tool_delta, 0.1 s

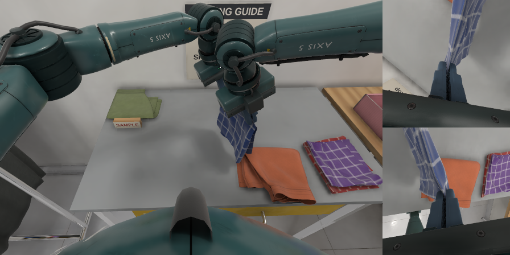R 148 327 326, 37 92 12, 87 -39 30, 3. L 102 330 442, 36 93 12, -87 38 -31, 3. Base. Head 0 48. Camera 1316, 0 74 67, 100 0 0

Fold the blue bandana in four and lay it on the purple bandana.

R500500500500500500501 L500500500500500500501
